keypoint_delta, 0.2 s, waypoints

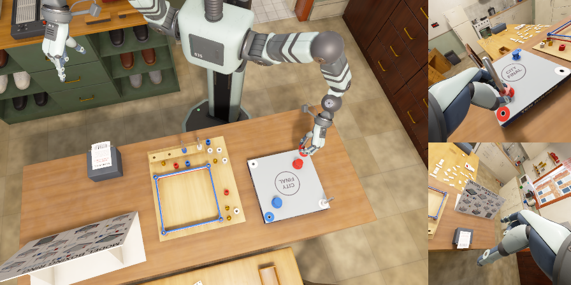R -388 603 496, 0 100 0, -38 0 -92, 61, tips 13 -11 103, 13 89 104, 5 36 63, -8 34 55. L 336 1022 426, -46 89 -8, -15 1 99, 14, tips 12 -25 104, 20 -51 105, 6 -53 105, -9 -36 47. Base. Camera 1137, -1 92 40, 100 1 0

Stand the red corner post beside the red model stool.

R500500500501500505498500496t500500500i500500500m500501501r500500500 L525516509503500482501501510t502488497i499507498m500504499r500500500 B500500500
